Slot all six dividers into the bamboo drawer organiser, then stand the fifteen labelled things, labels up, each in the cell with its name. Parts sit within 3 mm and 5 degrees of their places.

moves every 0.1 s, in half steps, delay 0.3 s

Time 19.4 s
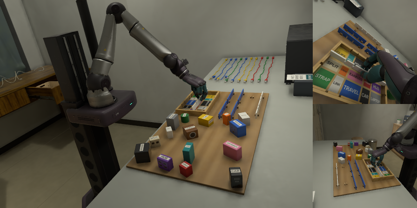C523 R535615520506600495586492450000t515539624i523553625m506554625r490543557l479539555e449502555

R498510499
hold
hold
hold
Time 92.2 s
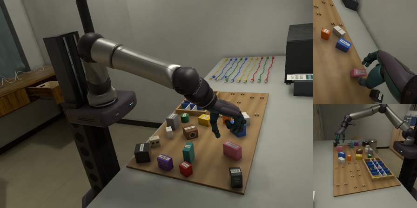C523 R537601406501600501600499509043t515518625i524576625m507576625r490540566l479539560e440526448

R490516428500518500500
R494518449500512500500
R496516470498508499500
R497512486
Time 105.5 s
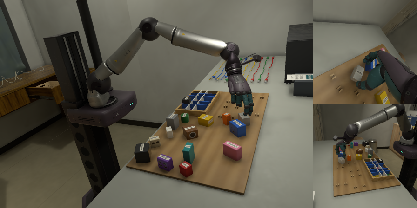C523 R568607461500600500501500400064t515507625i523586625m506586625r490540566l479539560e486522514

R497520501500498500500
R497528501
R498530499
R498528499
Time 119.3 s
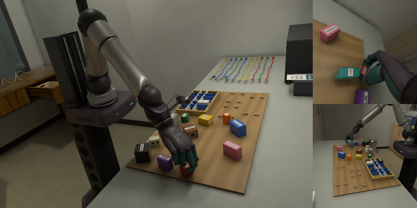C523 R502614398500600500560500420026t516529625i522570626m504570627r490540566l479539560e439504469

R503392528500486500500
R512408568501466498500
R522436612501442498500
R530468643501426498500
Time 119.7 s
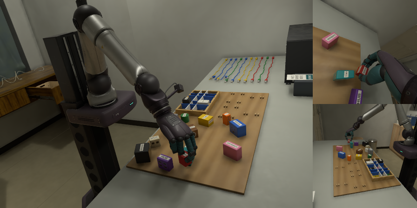C523 R502601400500600500562500422026t516529625i522570626m504570627r490540566l479539560e433499474

R534486658500418500500
R534498663501416498500e427508477
R534502663501414498500e437518464
R534504663501414498500e448528454
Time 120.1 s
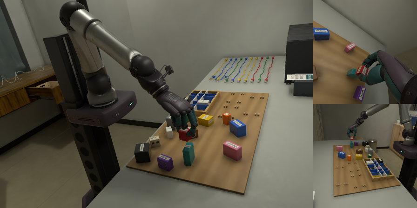C523 R506593420500600500586500449026t516529625i522570626m504570627r490540566l479539560e420496477

R534504663501414498500e466534448
R534504665502414496500e483538443
R534504665502414496500e502542440
R534504665503414497500e523544436
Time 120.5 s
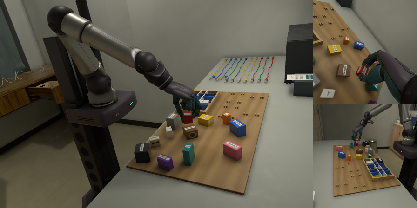C523 R512593447500600500600500496026t516529625i522570626m504570627r490540566l479539560e411499471

R534506665503414499500e545548437
R534506663503416499500e567550442
R534506663503416499500e585552449
R532508653503422499500e596552459
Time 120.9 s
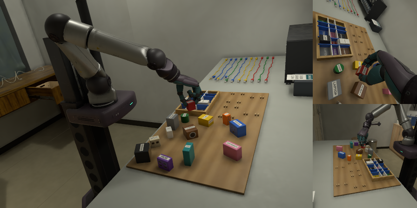C523 R517594475501600501590499544026t516529625i522570626m504570627r490540566l479539560e414505461

R528514638501428498500e601550467
R522524612501442498500
R517532588500456500500
R509538554502472501500
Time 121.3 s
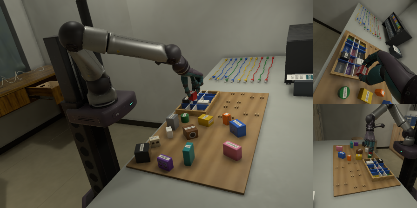C523 R523596500501600502560498580026t516529625i522570626m504570627r490540566l479539560e429514454

R503538528
R499530508
R497520501
hold
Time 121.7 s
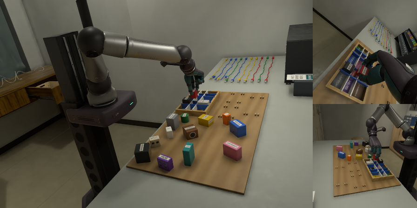C523 R525602512500600502543498590026t516529625i522570626m504570627r490540566l479539560e440520452

hold
hold
hold
hold
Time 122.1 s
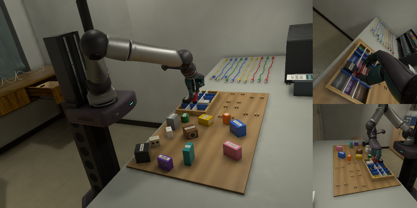C523 R525605512500600503542497591026t516529625i522570626m504570627r490540566l479539560e441521452

hold
R498500499
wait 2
R498500499498502499500
R496502498496502500500
R496506500495502502500
R496510500496502500500
R497512501
R497512501
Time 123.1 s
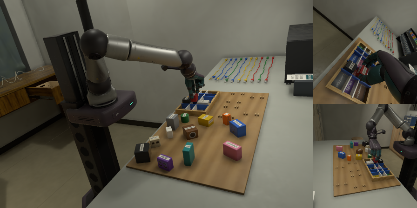C523 R525605512500600501543499590026t516529625i522570626m504570627r490540566l479539560e441520452

R497512501
R498512499
R498512499
R498512499
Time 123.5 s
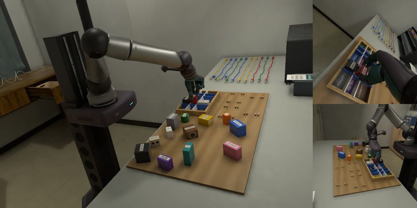C523 R525607512500600500544500590026t516529625i522570626m504570627r490540566l479539560e442520453

R497512501
R497512501
R497512501
R498514499
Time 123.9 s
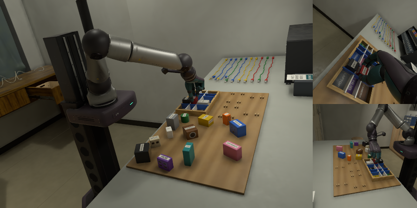C523 R525610512500600500544500590026t516529625i522570626m504570627r490540566l479539560e443521452

R500510500
R500506500
Rt498502499
Rt498502498
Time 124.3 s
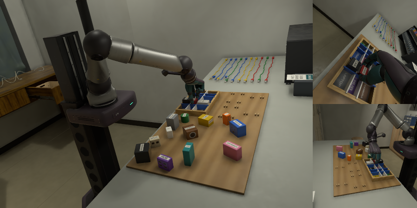C523 R525612512500600500544500590026t516529625i522570626m504569627r490540566l479539560e444522452

Rt498501498m500497499
Rt498504498
Rt499505499i500498500m500499500
R496498498t500502500i500499500
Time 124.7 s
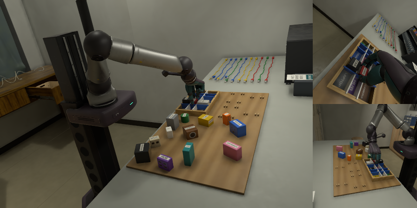C523 R525612512500600500544500590028t515525625i522568626m504568626r490540566l479539560e444522452

R498496499t500499500i500501500m500501500
R498494499t500497500i500503500m500503500
R497490501t500495500i499505500m500505500
R497482501t500495500i501504499m501504499
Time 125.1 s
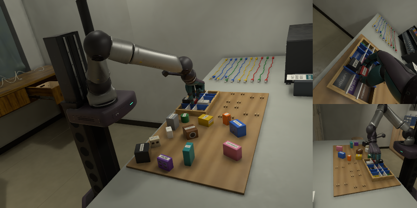C523 R525612512500600500544500590029t515525625i522569626m504569626r490540566l479539560e444522452

R496472498500502500500t500497500i502502499
R488460486500508500500t500499500
R479450469500516500500t500501500i501499500m501500500
R461452440500530500500m501499500
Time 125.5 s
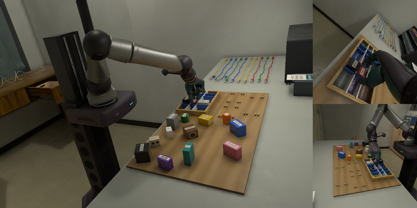C523 R525610512500600500544500590039t515520625i522574625m505573626r490540566l479539560e443521452

R442460412499544502500
R427472386499558502500
R416482370500568500500
R410488361500572500500
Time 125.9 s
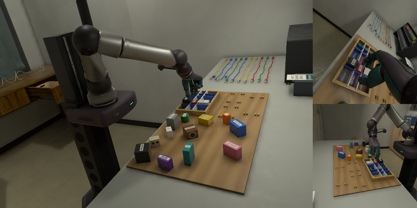C523 R518601501500600500560500580037t515521625i523573625m506573625r490540566l479539560e430514454

R409492358500572500500
R414500367500568500500
R421508379500562500500
R434516400499552502500
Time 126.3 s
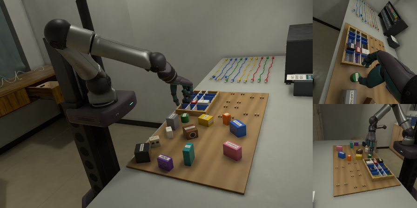C523 R506599480500600500585500553037t515521625i523573625m506573625r490540566l479539560e406506461

R448524419499542502500
R464528441499530502500
R475528461500520500500
R485524478498512499500
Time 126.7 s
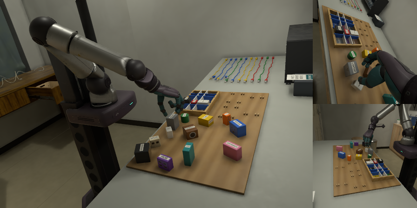C523 R494602462500600500597500524037t515521625i523573625m506573625r490540566l479539560e395503468

R491518490
hold
R498504499
hold
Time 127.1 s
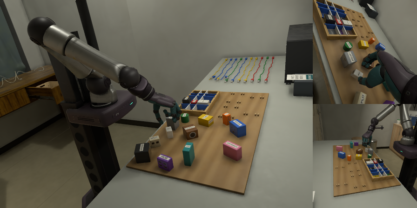C523 R491606457500600500599500514037t515521625i523573625m506573625r490540566l479539560e394504468

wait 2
R499510502500502500500
R499522502502504501500
R497530501502504501500
R499532502500504500500
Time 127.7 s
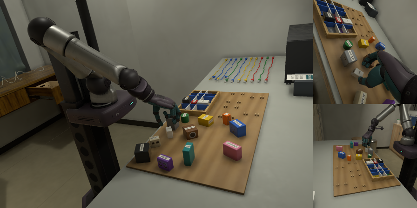C523 R491607456500600500599500514037t515521625i523573625m506573625r490540566l479539560e395504467

R499528502
R499526502
R499518502
R498512499
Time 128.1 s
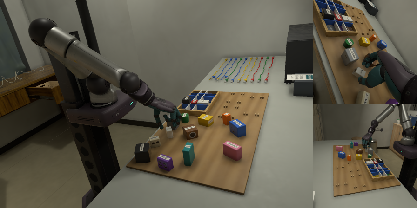C523 R491612456500600500599500512037t515521625i523573625m506573625r490540566l479539560e397505465

hold
hold
R499500502
hold
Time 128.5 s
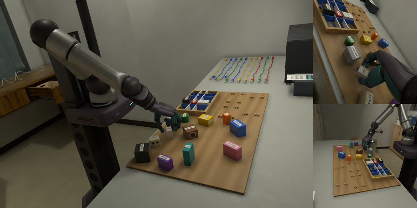C523 R491615456500600500599500511037t515521625i523573625m506573625r490540566l479539560e398506463

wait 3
R499500502
hold
hold
Rt501509500i498497500m498496501
hold
R499498502t501509500i499497501m498496501
Rt501507500i500497500m499496500
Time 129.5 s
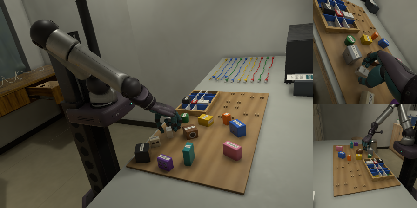C523 R491615457500600500599500511034t515523625i523572625m506572626r490540566l479539560e398506463

Ri500497501m500495500
Ri500497500m500495499
Rt500504499i500497500m500494499
Rt500505498i499497500
